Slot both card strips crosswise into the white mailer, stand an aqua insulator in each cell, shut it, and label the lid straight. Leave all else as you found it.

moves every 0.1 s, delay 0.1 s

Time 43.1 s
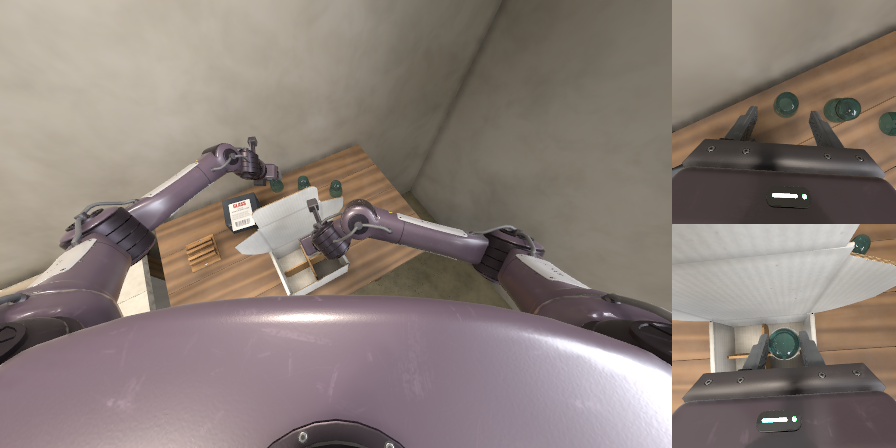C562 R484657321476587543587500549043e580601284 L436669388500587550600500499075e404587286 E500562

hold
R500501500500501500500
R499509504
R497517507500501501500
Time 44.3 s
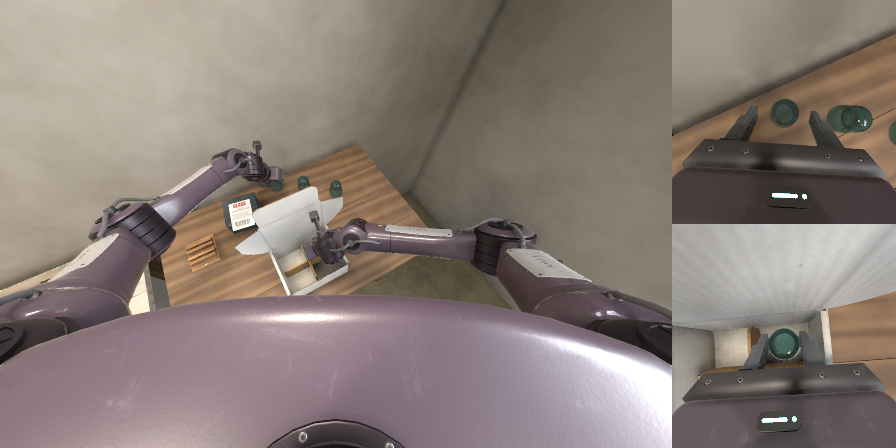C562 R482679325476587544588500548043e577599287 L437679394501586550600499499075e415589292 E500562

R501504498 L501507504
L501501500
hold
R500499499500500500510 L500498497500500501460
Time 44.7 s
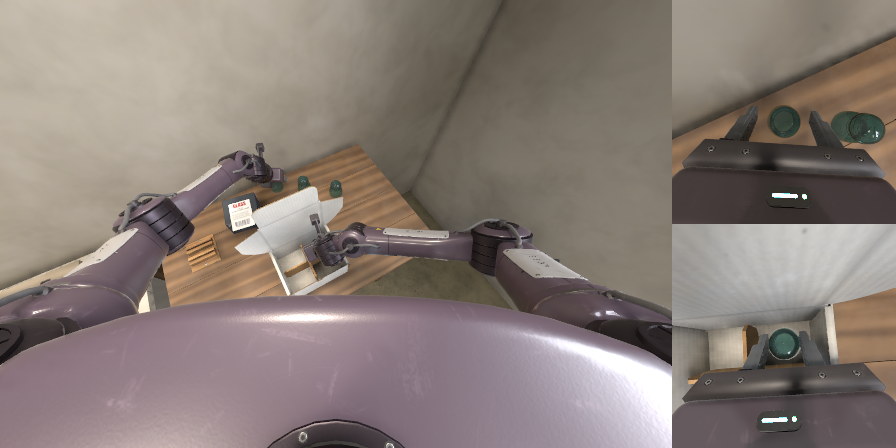C562 R482681325476587544588500548043e577599287 L437682396501586550600499499075e419590293 E500562

L500498497500500501460
R501499499 L501499498500500500460
hold
hold
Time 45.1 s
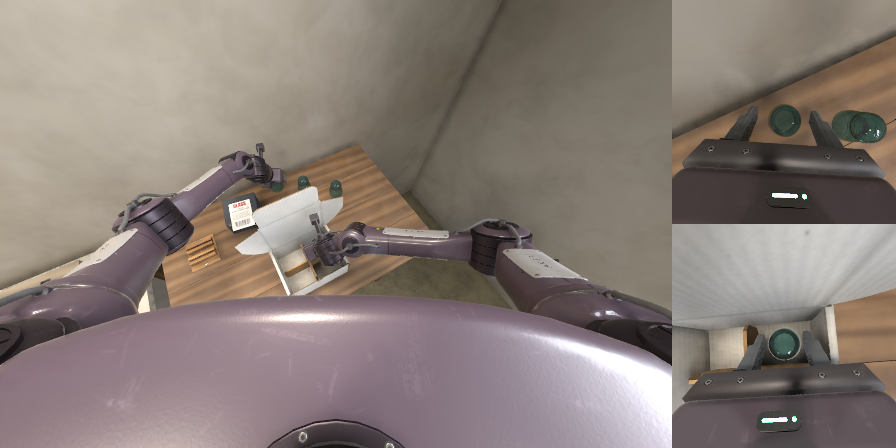C562 R482681325476587544588500548053e577599288 L437682396501586550600500499068e419590293 E500562

L500498498500500500473
L500498498
hold
hold
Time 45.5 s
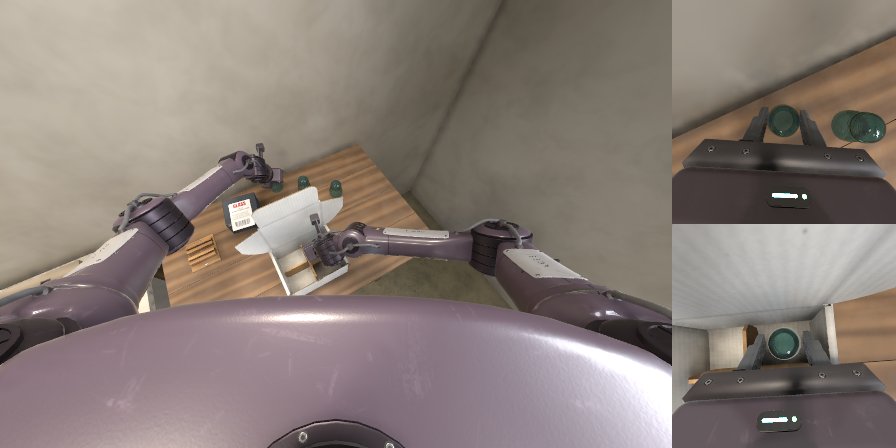C562 R482681325476587544588500548053e577599287 L437682396501586550600499499044e419590293 E500562

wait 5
L501497498
hold
hold
hold
R501486499 L500484497
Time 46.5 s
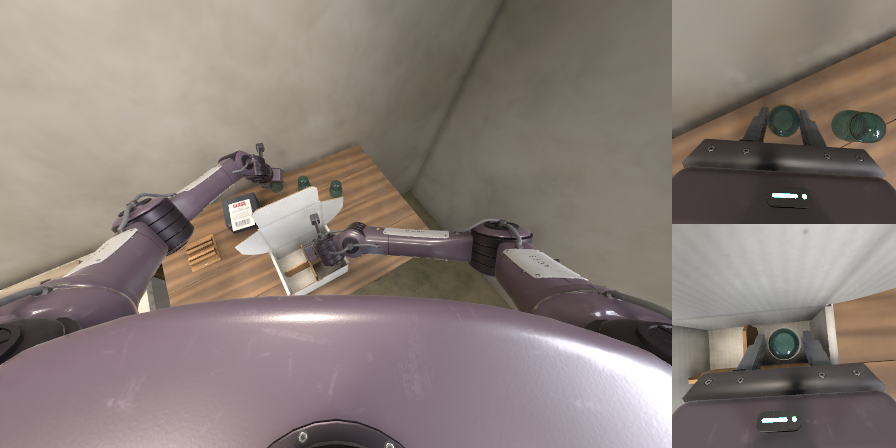C562 R482681325476587543588500548053e577599287 L437682396501587550600500499044e419590293 E500562

R501472498 L497471494
R504462494 L489462486500498500500
R510459489 L483460478500496500500
R524467489502501501500 L478460472500496500500
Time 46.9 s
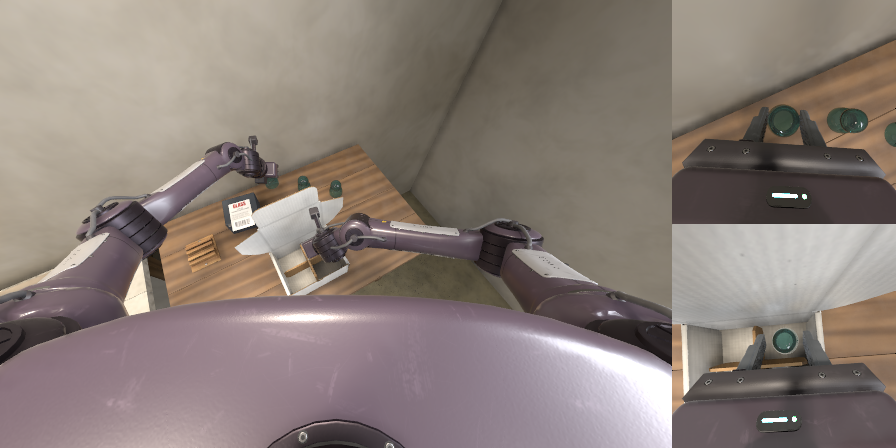C563 R484666323475587544588501548053e582598286 L433668390499586550600500502044e404586287 E500562

R540481490503502501500 L477464468500496500500
R549490492503502501500 L476468465500496500500
R552495494504502501500 L476473462500496500500
R552497494504502502500 L475478460500496500500
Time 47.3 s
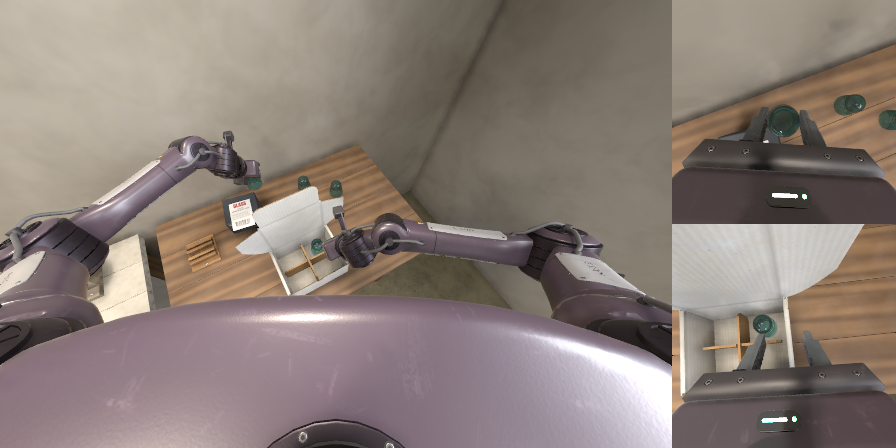C562 R504660320476584549589500546053e601589280 L422654376496586551600500508044e388580274 E500562

R551497492504502502500 L474482457499496500500
R550497491505503502500 L475487454499496500500
R550497490506503502500 L476491452500496499500
R550497488506503502500 L478495451500496499500
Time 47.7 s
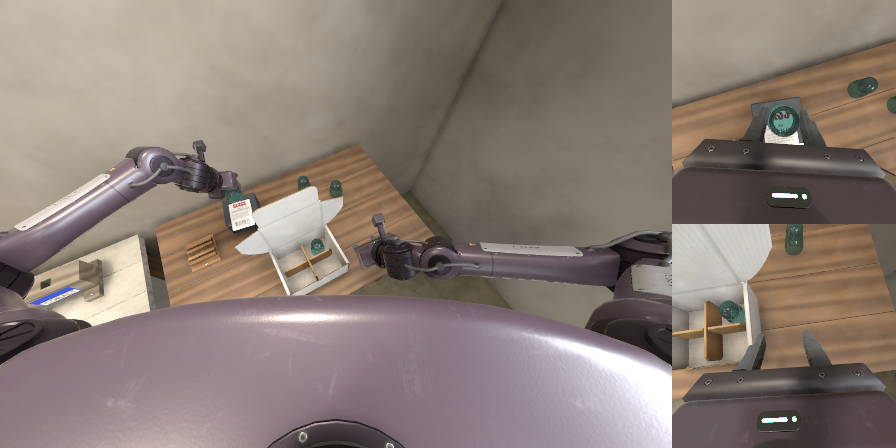C562 R526659316475580555591499542053e619575268 L411648356494586550599500514044e376570258 E500562

R550496487506504502500 L480497451500496500500
R549496485507505503500 L483500450500497500500
R548494483509505504500 L485502450500497500500
R547490482510505503500 L489504449500496500500
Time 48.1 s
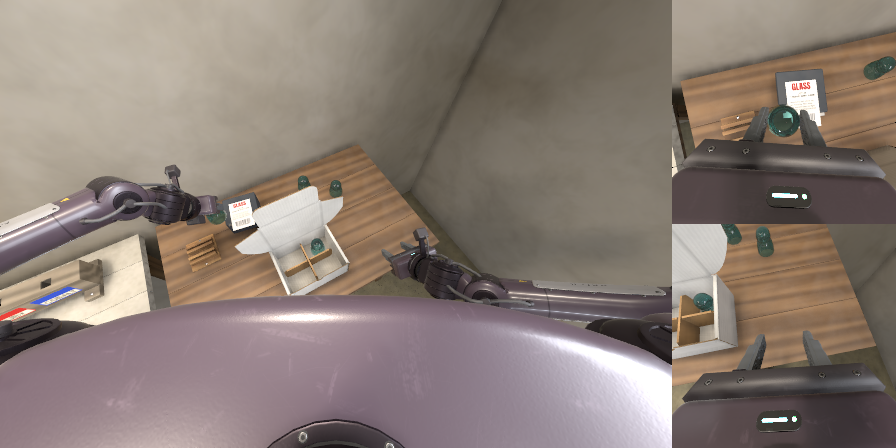C562 R548657310475572565593499536053e628564251 L402648335491586550598499519044e369554244 E500562

R546486481510506503500 L495505448500496500500
R543482483510506504500 L502506448500496500500
R539480487509505504500 L508506449499495500500
R531483492507503502500 L518506453499495500500
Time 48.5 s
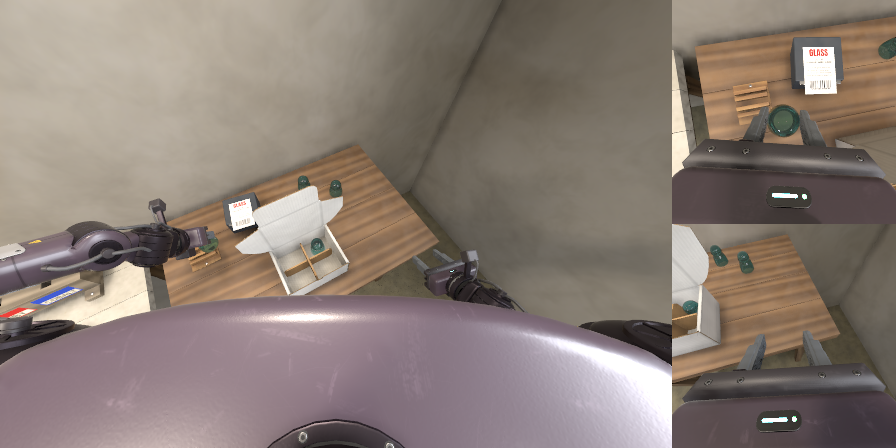C562 R567649304478561576596500528053e631552238 L403651313488587548597499526044e369540237 E500562

R521488495504502501500 L528505459500495500500
R511493498502502501500 L538504467500495501500
L544503475500495500500
L548503485500495500500
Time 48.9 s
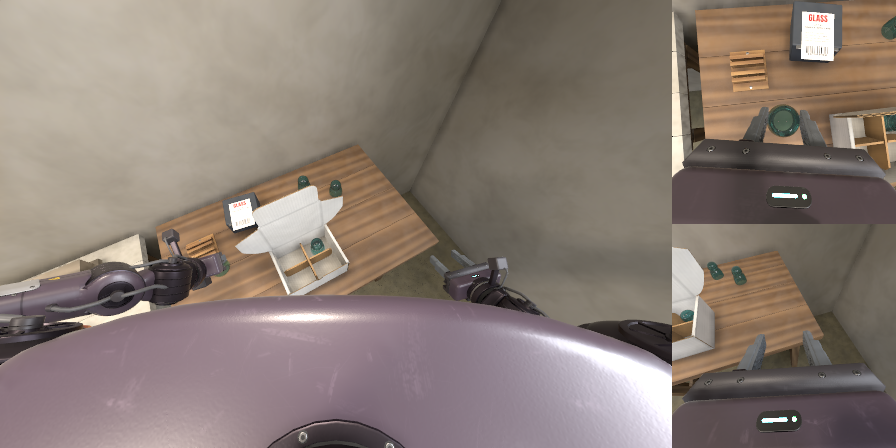C562 R572646303479557579597500526053e631547235 L418653298484587547594500533044e368545239 E500562

L549503493500495500500
L543503500500496500500
L536503505500497500500e515558508
L533503508500497500500e522565496
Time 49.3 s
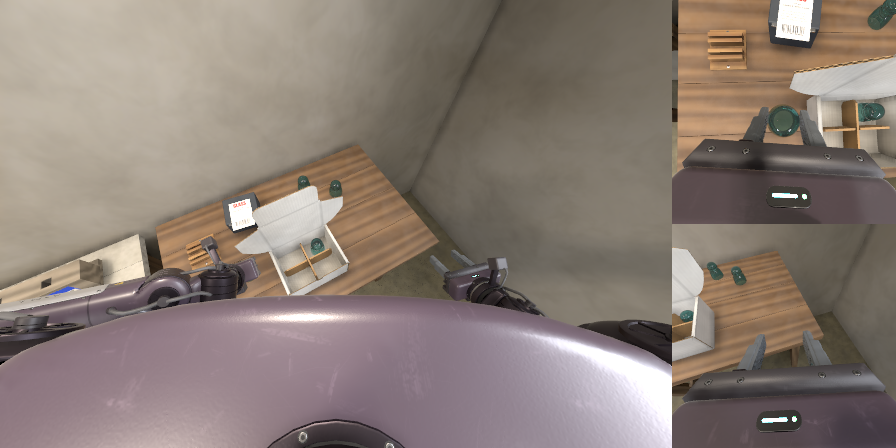C562 R572646303479557579597500526053e631547235 L438654298481587546592500539044e372570243 E500562

L532502512500495500500e531570484
L534503515500495500500e538565488
L535503519500496500500e540554502
L534502522501496499500e538542512
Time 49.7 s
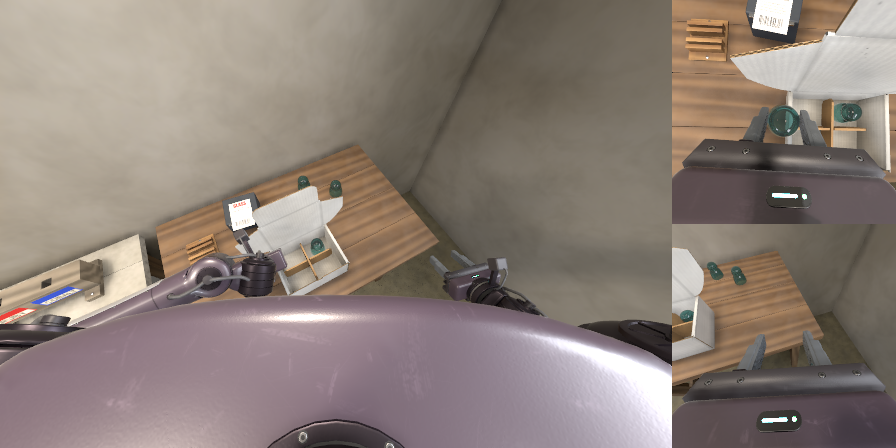C562 R572646303479557579597500526053e631547235 L452656305477587544589501545044e388598240 E500562

L528501518501497499500e531529514
L520500512500498500500e522517512
L509500505e511508506
L502499500e503502502
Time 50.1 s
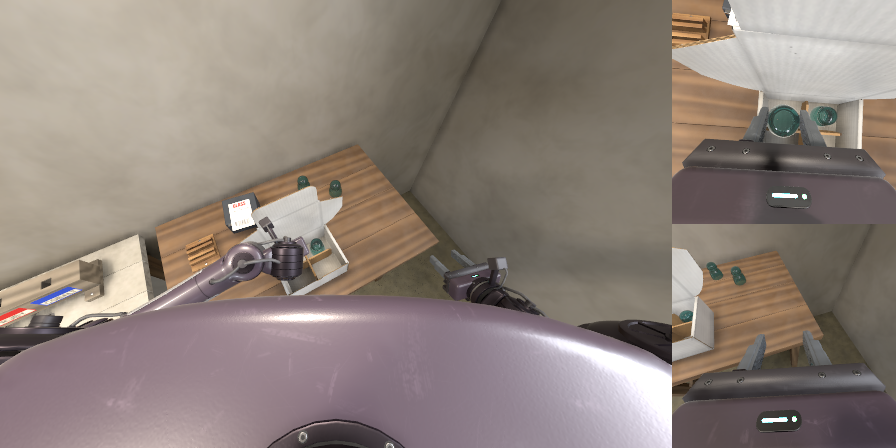C562 R572646302479557579597500526053e631547234 L461657310475587543587501549044e397607244 E500562

Le500500501
hold
hold
hold
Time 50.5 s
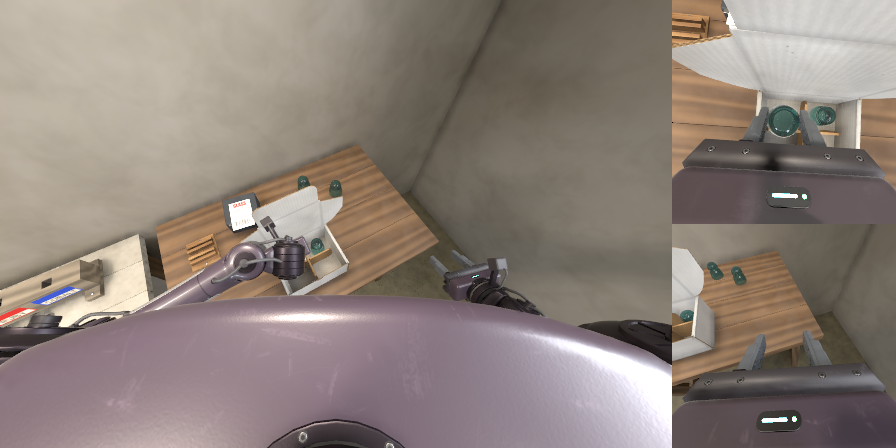C562 R572646303479557579597500526053e631547235 L462657311476587544587500548044e398607245 E500562

L498500499
R498499499 L498501500
R498499499 L498501500
hold
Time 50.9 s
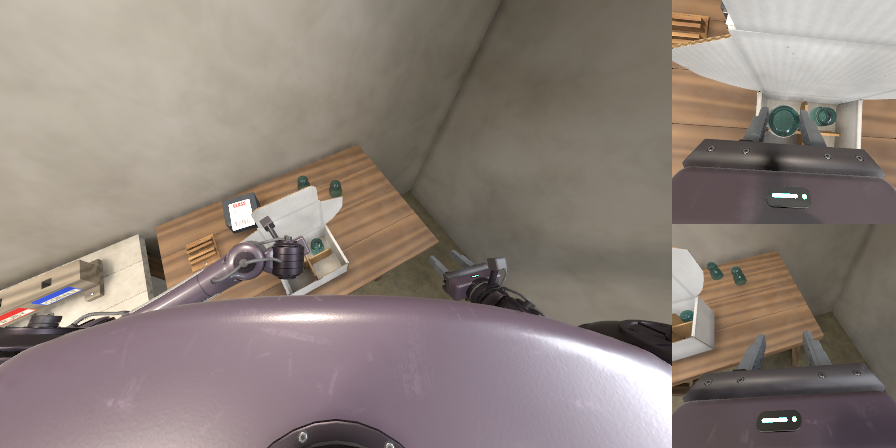C562 R572646303479557579597500526053e631548235 L461657311476587543587500549044e397607245 E500562

hold
L498509503
L497519507
L497524507501500500500
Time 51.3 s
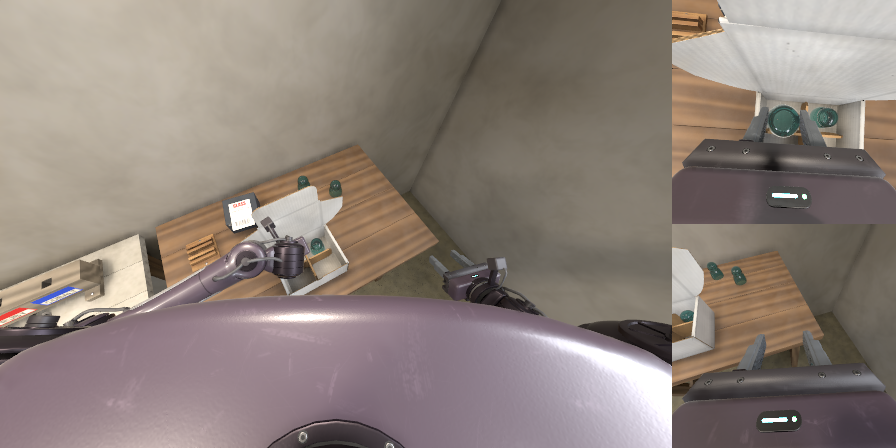C562 R572646303479557579597500526053e631548235 L461662313475587544587500549044e396605248 E500562

L498526504
L498527501
L499526498
L499523498
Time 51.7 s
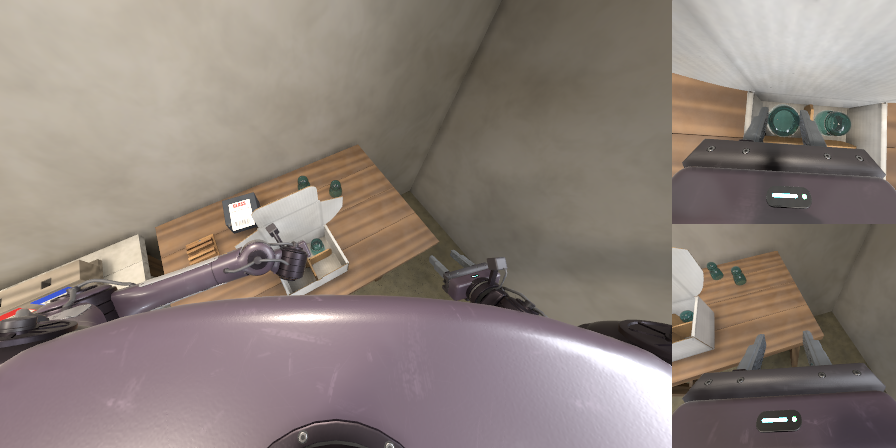C562 R572646303479557579597500526053e631548235 L460674314475586544587500549044e394600260 E500562

L499520499
L500515498
L500510498500500500510
L500505499
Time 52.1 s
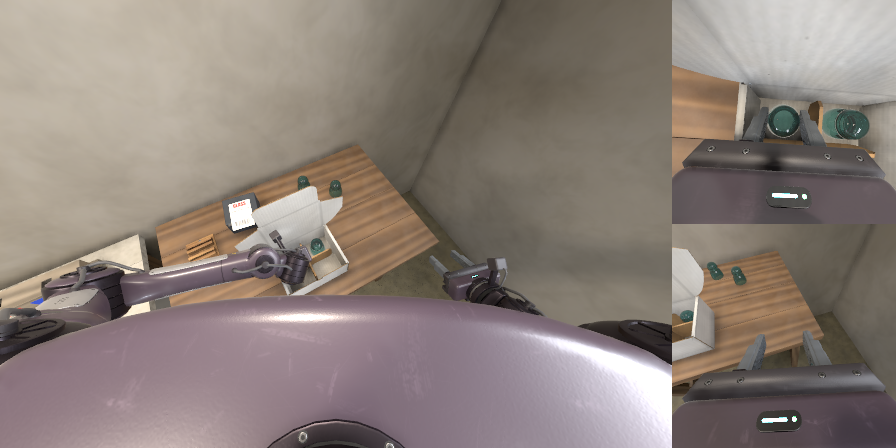C562 R572646302479557579597500526053e631548235 L460681314475586544587500549044e395598266 E500562

hold
hold
hold
hold
L499486499
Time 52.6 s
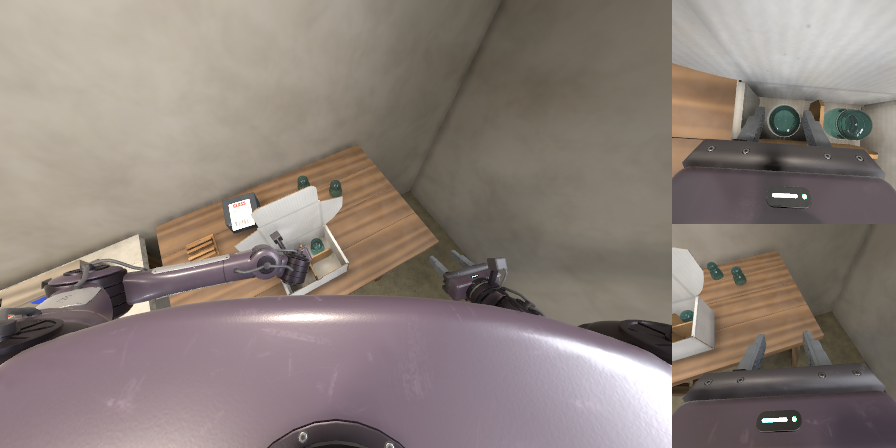C562 R572646303479557579597500526053e631548235 L460682314475586544587500549054e396598266 E500562

L500471498
L502461492500500499500
L500457486500502499500
L486467481499507497500
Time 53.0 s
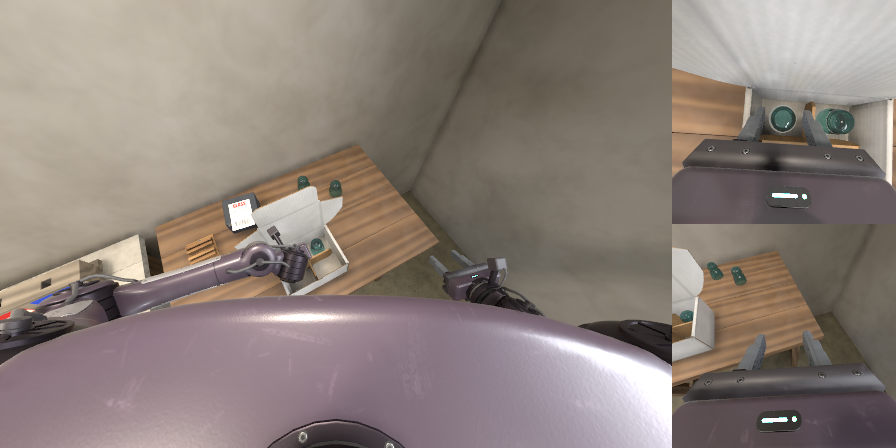C562 R572646302479557579597500526053e631548235 L461668312477587544588499548054e394602252 E500562

L473480478499513495500
L469488479499516495500e450435497
L469492481499515495500e456426496
L470494481500515494500e466426486
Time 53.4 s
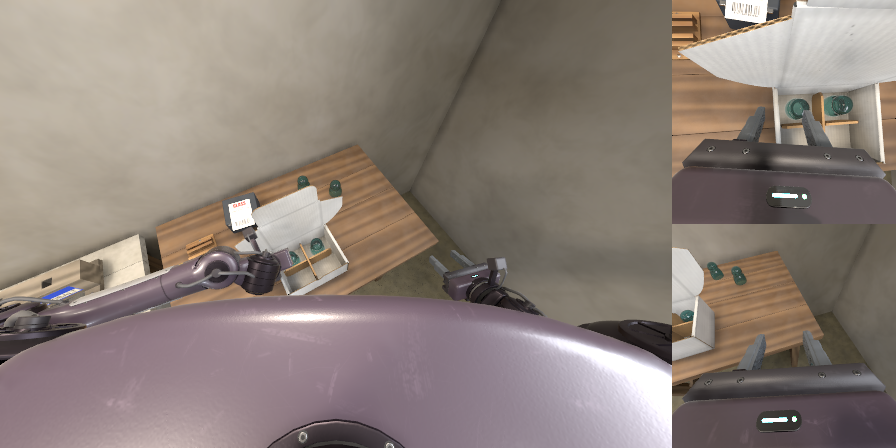C562 R572646303479557579597500526053e631548235 L451660303491588546595494530054e375578247 E500562

L469492482502516494500
L472489486505517496500
L476488490508516497500
L481489493511514498500
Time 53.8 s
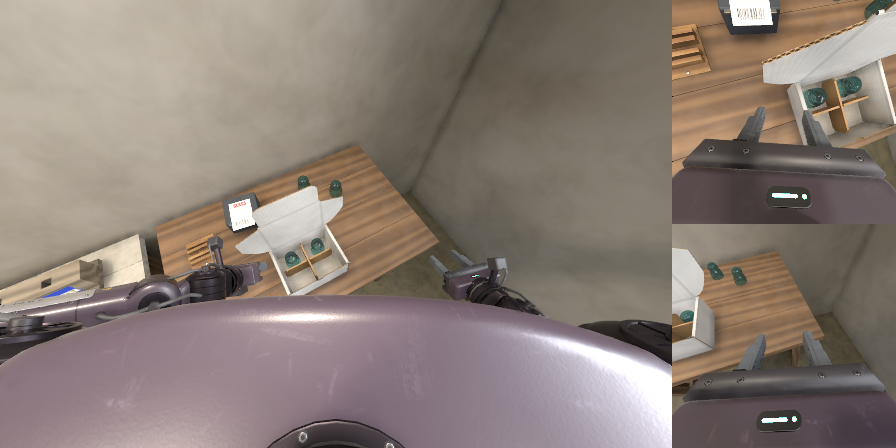C562 R572646303479557579597500526053e631548235 L438656297509586550599486506054e368550239 E500562

L485488495514513500500
L488488494516510502500
L489487492517508503500
L488486488517507504500
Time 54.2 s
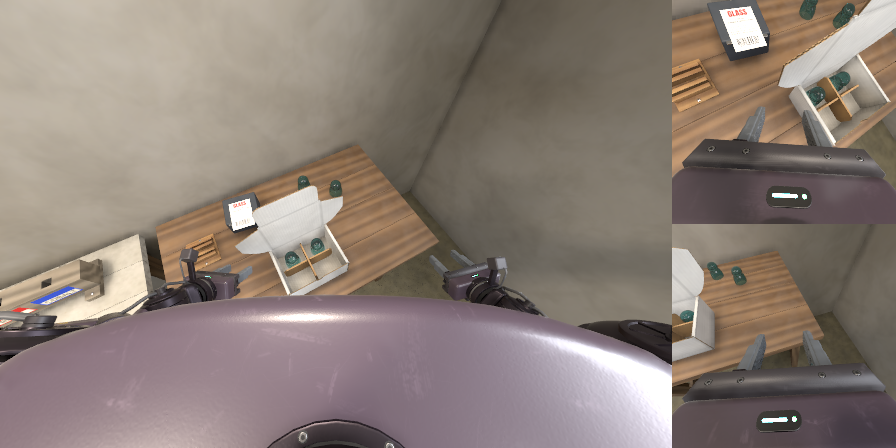C562 R572646303479557579597500526053e631548235 L432651294519574564598488485054e368543237 E500562

L487486485516506504500
R500500499 L489488485514504503500
L491491487511503503500
L495495492
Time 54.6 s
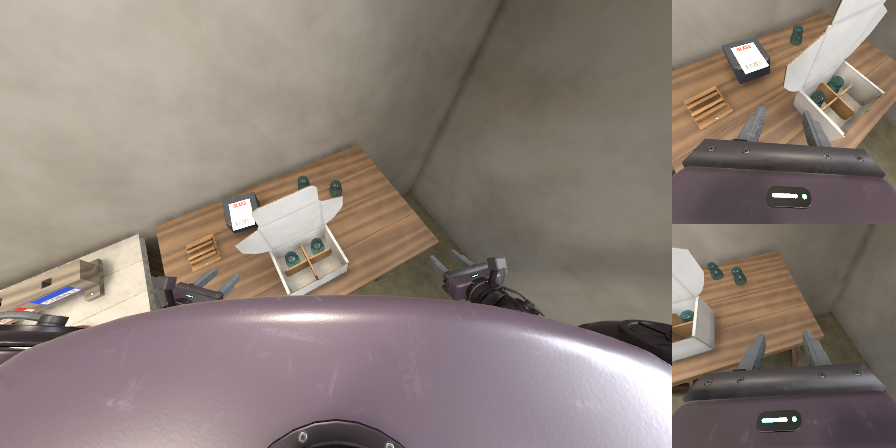C562 R572646303479557579597500526053e631548235 L427645288521560577597498475054e368544237 E500562

L499498497502500500500
hold
hold
L500500499
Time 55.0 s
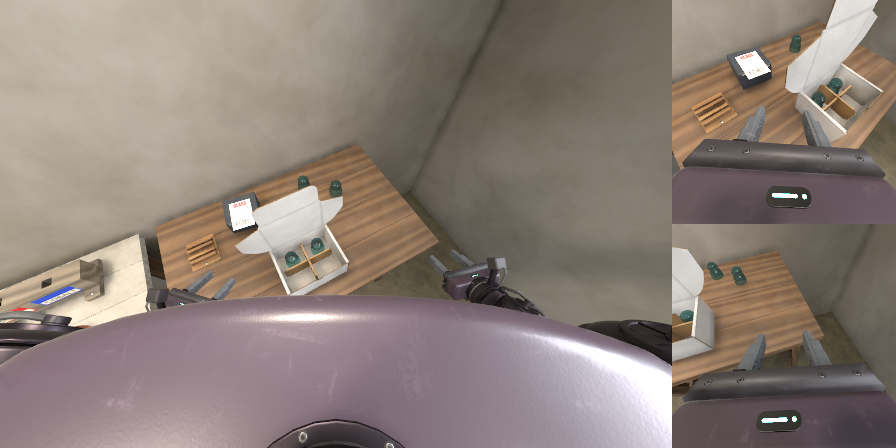C562 R572646303479557579597500526053e631548235 L426644287521557579597500474054e368545237 E500562

hold
hold
L501500499
hold
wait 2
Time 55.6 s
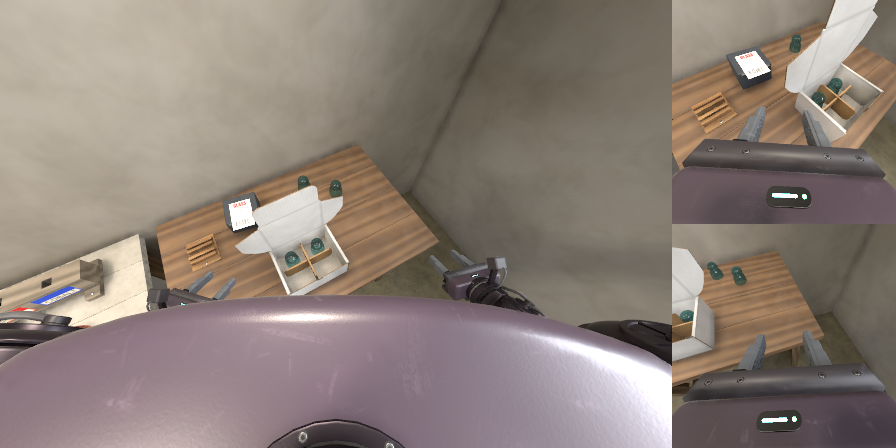C562 R572646303479557579597500526053e631548235 L426644287521557579597500475054e368545237 E500562

B500498504
B499496513
B498494524
B497492535
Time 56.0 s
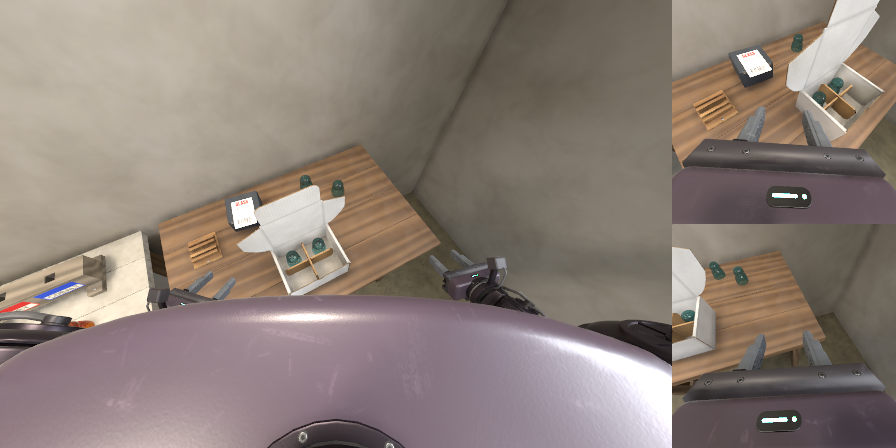C562 R572646303479557579597500526053e631548235 L426644287521557579597500475054e369545237 E500562

B497489546
B497487555
B496485562
B496484568
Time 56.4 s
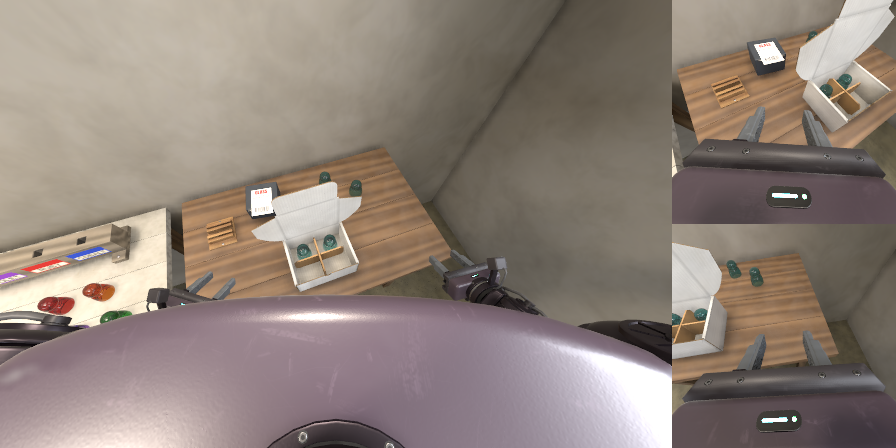C562 R572646303479557579597500526053e631548235 L426644287521557579597500474054e369545237 E500562

B496483573
B496482575
B495482576
B495482575
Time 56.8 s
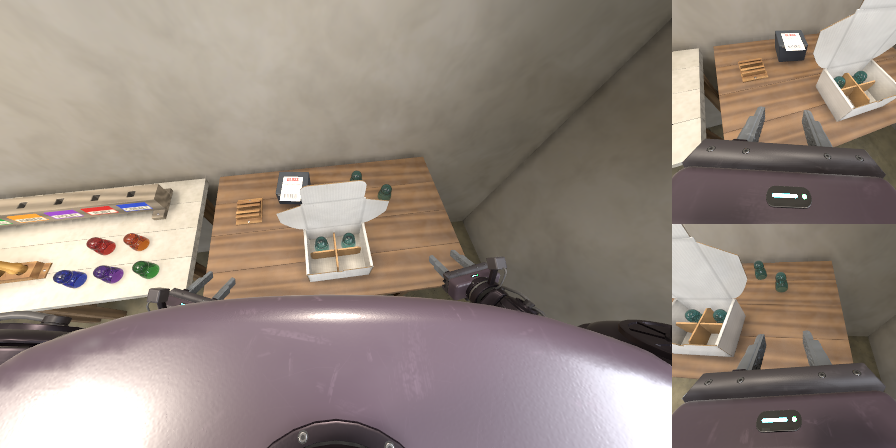C562 R572646303479557579597500526053e631548235 L426644287521557579597500474054e368545237 E500562

B496483572
B496483568
B496485563
B497487555
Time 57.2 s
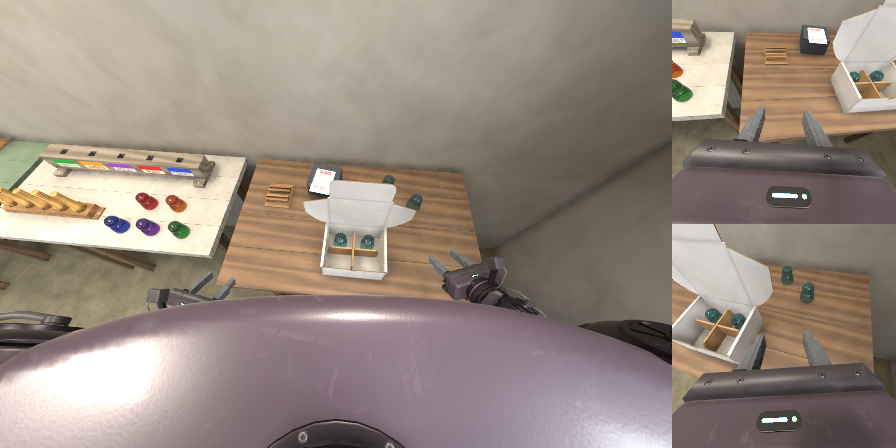C562 R572646303479557579597500526053e631548235 L426644287521557579597500474054e368545237 E500562

B497489546
B497492536
B498495525
B499497513
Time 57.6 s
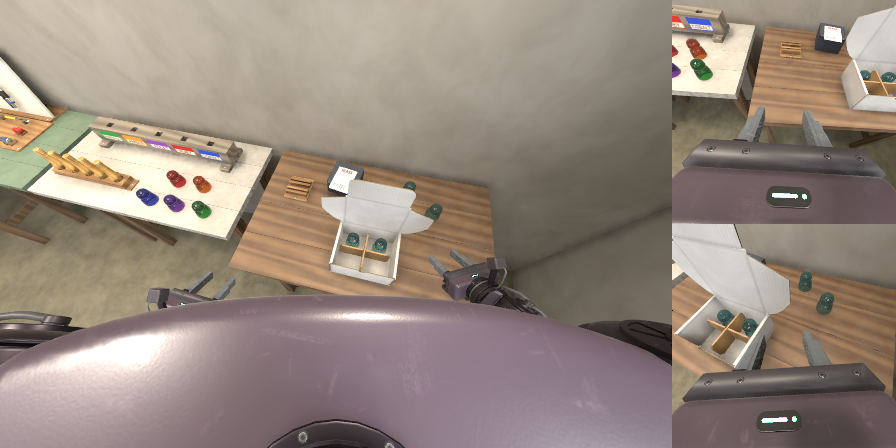C562 R572646303479557579597500526053e631548235 L426644287521557579597500475054e368545237 E500562

hold
hold
R507493498496501502522 B500500500
R514486495492502505500
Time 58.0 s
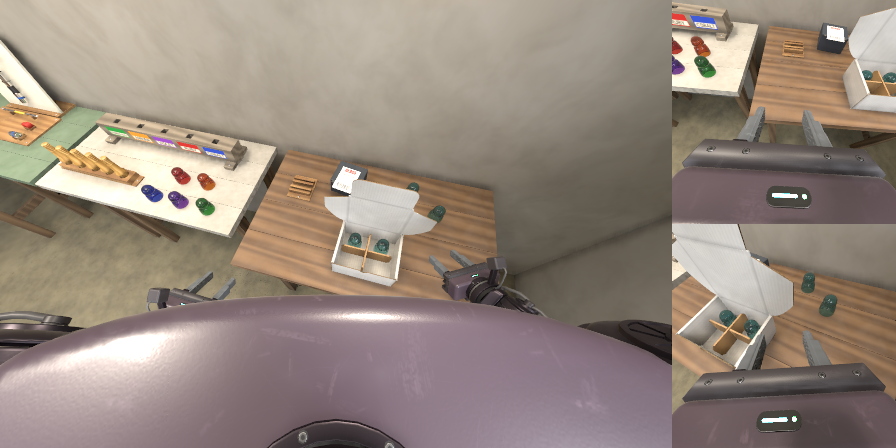C562 R573645303479559578597502525053e631545233 L426644287521557579597500475054e368545237 E500562

R519480493489504507500
R523477492486505508500
R524476492485504509500
R524478493485504509500
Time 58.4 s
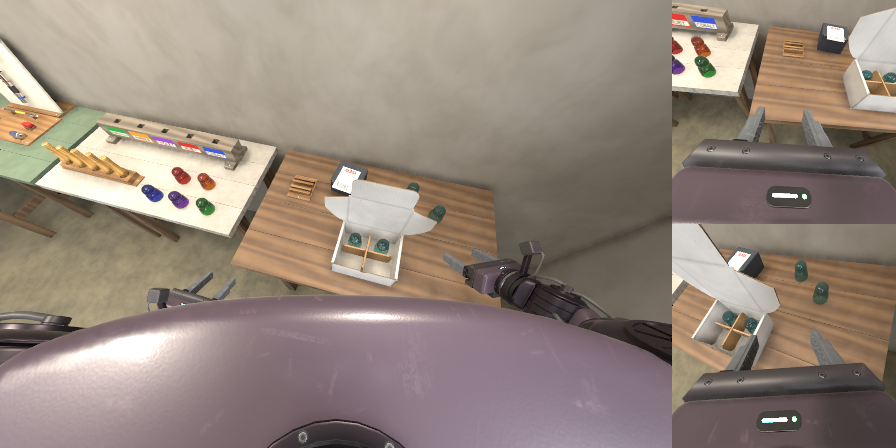C562 R583636300476570567597517517075e625525219 L426644287521557579597500475054e368545237 E500562

R524481493484505508500
R523484494483505507500
R522488495483505506500
R522490497483505505500
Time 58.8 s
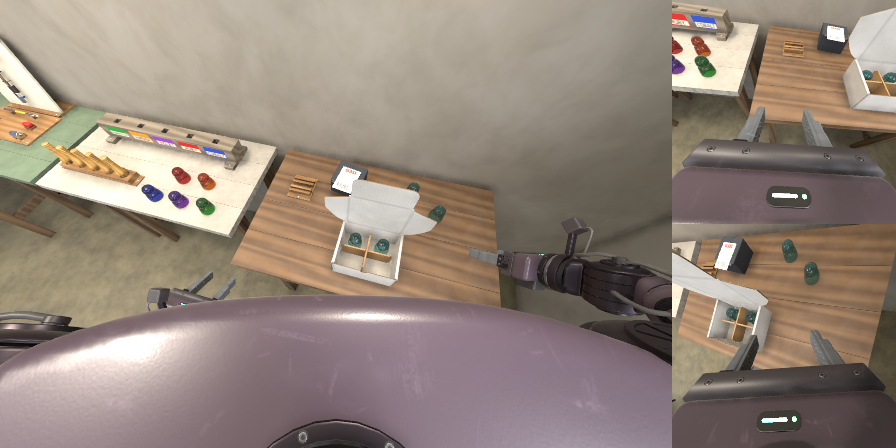C562 R593628298472582549595531504075e619515213 L426644287521557579597500475054e368545237 E500562

R521493499483505505500
R520497500483505504500
R518503503483504502500
R516508506483504501500
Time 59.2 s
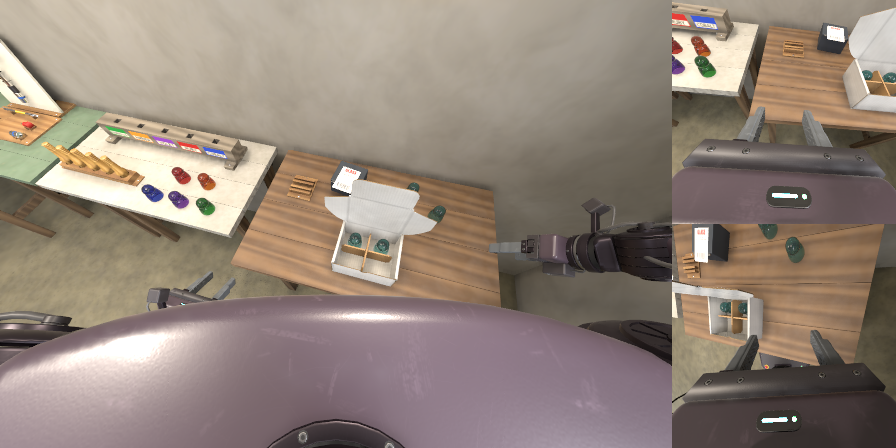C562 R602627299470591529593535488075e622516219 L426644287521557579597500475054e368545237 E500562

R514515512483504500500
R512523518483504498500
R506531524486503495500
R501536529491501493500
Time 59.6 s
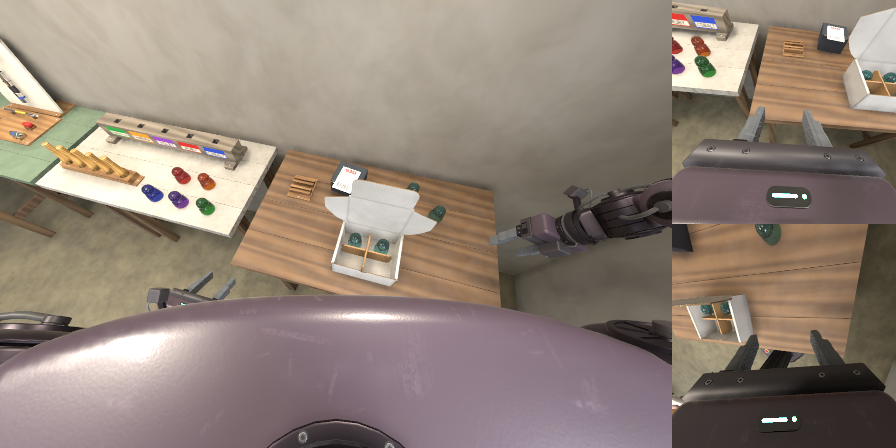C562 R607637307473596508593528474075e630534236 L426644287521557579597500475054e368545237 E500562

R496537532496499492500
R492536534501497491500
R490535537506496490500e491550527
R489532540510495489500
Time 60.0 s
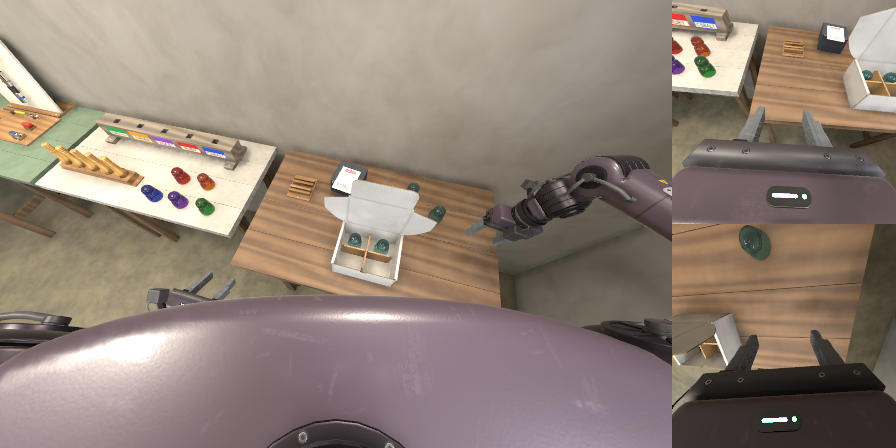C562 R604653322484599507596517477075e629562249 L426644286521557579597500475054e368545237 E500562

R489527541513494490500
R489524539515493491500
R491518536517493492500
R492514533517493493500
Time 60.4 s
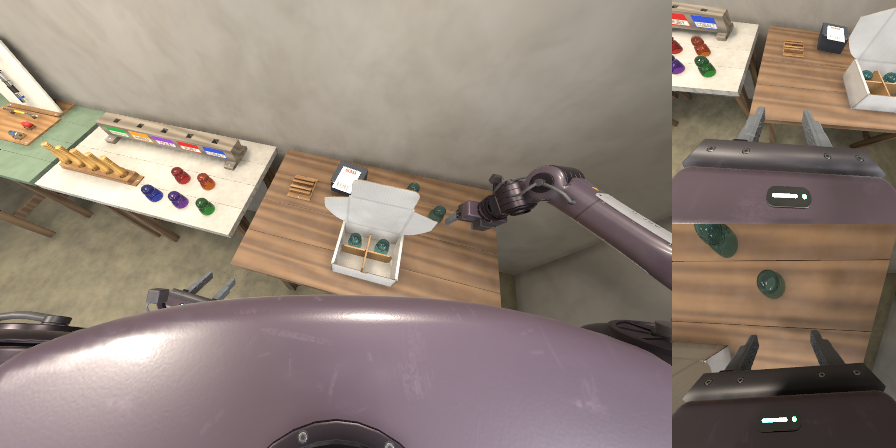C562 R600664339495596526599508488075e625572254 L426644286521557579597500475054e368545237 E500562

R493511531517493493500
R493509528516494494500
R495506521513495496500
R497503514510496497500
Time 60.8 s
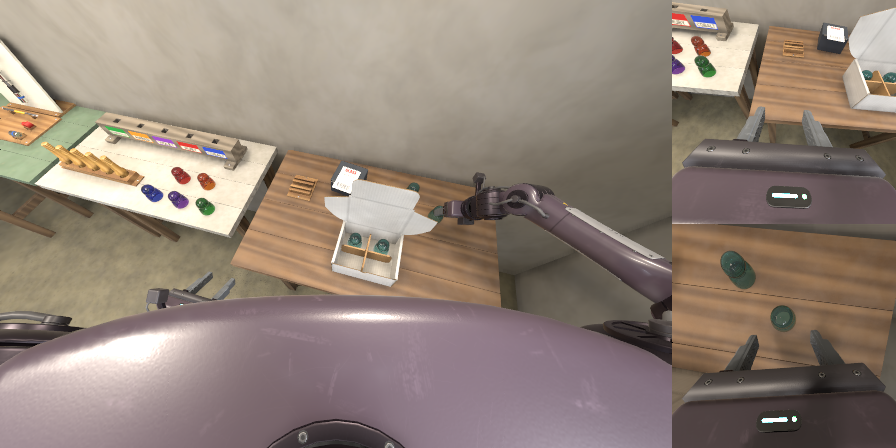C562 R597669351499589546600502498075e623577255 L426644286521557579597500475054e368545237 E500562

R499500507506498498500
hold
R500499499
hold
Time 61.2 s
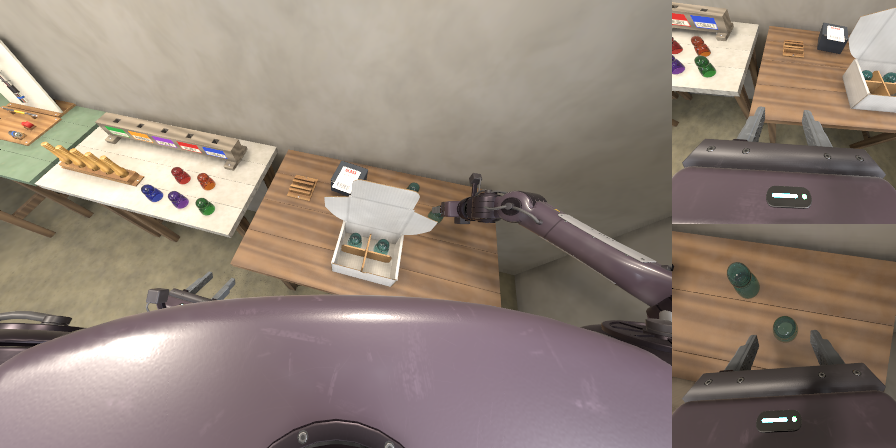C562 R596669353500587550600500500075e623577254 L426644286521557579597500475054e368545237 E500562

hold
hold
hold
R499499499
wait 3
R500509504
